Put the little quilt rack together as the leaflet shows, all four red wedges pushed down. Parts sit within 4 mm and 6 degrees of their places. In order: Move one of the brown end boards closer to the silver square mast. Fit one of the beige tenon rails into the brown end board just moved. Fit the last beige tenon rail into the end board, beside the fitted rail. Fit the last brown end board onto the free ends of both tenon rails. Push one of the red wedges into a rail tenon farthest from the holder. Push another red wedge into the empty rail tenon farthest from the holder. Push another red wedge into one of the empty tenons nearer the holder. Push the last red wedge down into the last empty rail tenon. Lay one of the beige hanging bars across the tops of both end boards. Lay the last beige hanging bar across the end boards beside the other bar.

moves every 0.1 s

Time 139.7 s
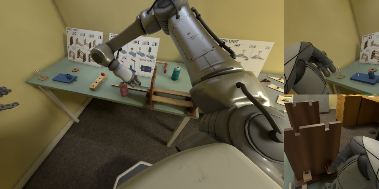C547 R487597363540585535564501423013t515530634i516571635m507547580r489544571e520514355 L356581318492573568560558444045t514480634i525419635m507419635r489418632e360606195 E470547

R478494523503470510500e496487494
R477494526504469509500e498488494
R475494528505469509500e500490495
R472495529506470509500e502492497
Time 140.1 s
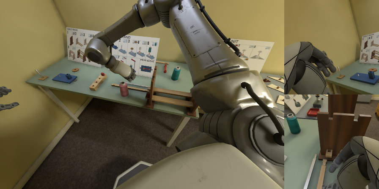C547 R474594376505586551592516464013t515530634i516571635m507547580r489544571e520508353 L356580318493573568560558444045t514480634i525419635m507419635r489418632e360606195 E470547

R471496531507470509500e506498501
R470497533508470508500e507502503
R469499533508470508500e506502502
R468500532509471507500e504503502
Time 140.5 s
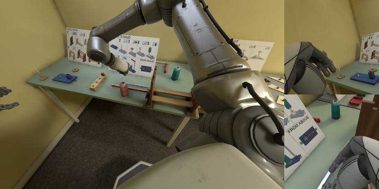C547 R459593390472579554596528508013t515530634i516571635m507547580r489544571e522508353 L356581318492573568560558444045t514480634i525419635m507419635r489418632e360606195 E470547

R467501532510471506500
R466504532511471504500
R465507531511471503500
R463510529511471502500
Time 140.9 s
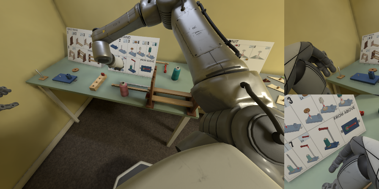C547 R445594402449571549584529546013t515530634i516571635m507547580r489544571e521511354 L356580318492573568560558444045t514480634i525419635m507419635r489418632e360606195 E470547

R463513527511471500500
R463517524511470498500
R464521520511471496500e485523504
R468524515511472495500e482524503
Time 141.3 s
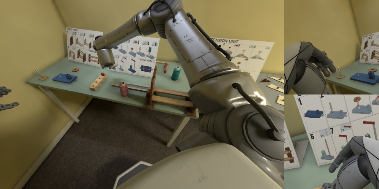C547 R426601413432567531553515583013t515530634i516571635m507547580r489544571e517519356 L356580318492573568560558444045t514480634i525419635m507419635r489418632e360606195 E470547

R473526510510475493500
R482525505507481494500
R490520502505487495500
R498512501
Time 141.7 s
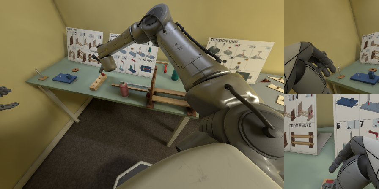C547 R417611415432571518527501596013t515530634i516571635m507547580r489544571e511527357 L356581318493573568560558444045t514480634i525419635m507419635r489418632e360606195 E470547

R501504500501498500500
hold
hold
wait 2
R502500500
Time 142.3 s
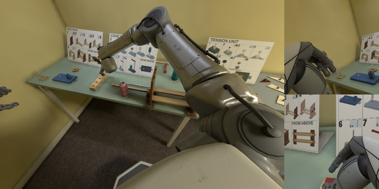C547 R417612415432571518525500597013t515530634i516571635m507547580r489544571e511528357 L356580318493573568560558444045t514480634i525419635m507419635r489418632e360606195 E470547

hold
hold
hold
R501506499
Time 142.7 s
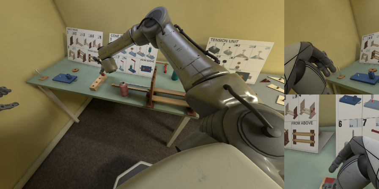C547 R417613415431571518525500597013t515530634i516571635m507547580r489544571e511528357 L356580318493573568560558444045t514480634i525419635m507419635r489418632e360606195 E470547

R501513499t500501500i500498500
R502516500t501504500i501495500
R502513500
R502507499t501504500i501495500
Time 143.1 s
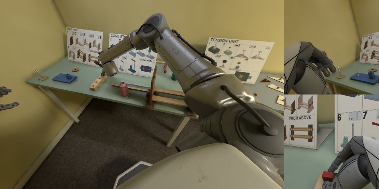C547 R417618415432571518525500597008t516533634i517567636m507547580r489544571e510532357 L356581318493573568560558444045t514480634i525419635m507419635r489418632e360606195 E470547

Rt500503500i500495500
Rt500503500i500495500
Rt501503501i500499500
Rt501503500
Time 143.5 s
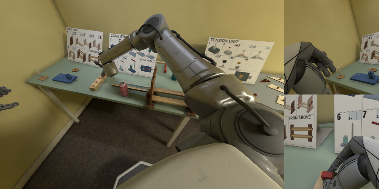C547 R417619415431571518525500597003t516536635i517565636m507547580r489544571e510533358 L356580318493573568560558444045t514480634i525419635m507419635r489418632e360606195 E470547

Rt501504500i500500499
Rt501506498i501492498
Rt501517494i503480493m500500497r500500497
Rt503527488i506469486
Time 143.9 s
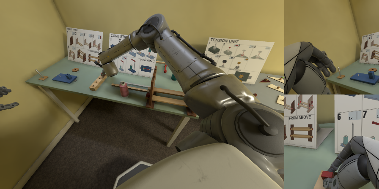C547 R417619415431571518525500597000t517539634i517563636m507547579r489544570e510533358 L356580318493573568560558444045t514480634i525419635m507419635r489418632e360606195 E470547

Rt503531486i506467484m500500496r500500497
Rt503530486m500500497r500500497
Rt503530486m500500497r500500497
Rt503529487m500500497r500500497
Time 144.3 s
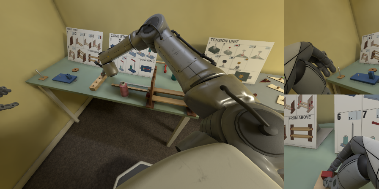C547 R417619415432571518525500597000t517540634i518563636m507547575r489544566e510533358 L356580318493573568560558444045t514480634i525419635m507419635r489418632e360606195 E470547

Rt503529487m500500497r500500497
R501499498t503529487m500500497r500501497
Rt503529487m500500497r500501497
Rt503529487m500500497
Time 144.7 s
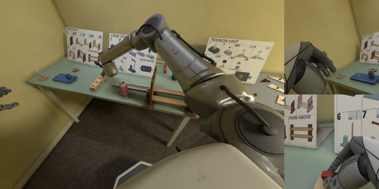C547 R417619415432571518525500597000t517540634i518563636m507547572r489545563e510533357 L356580318493573568560558444045t514480634i525419635m507419635r489418632e360606195 E470547

Rt503529487m500500497r500501498
R501492499t503529487m500501497
R501481499t503529487r500501499
R502472498500502501500t503529487r500501499
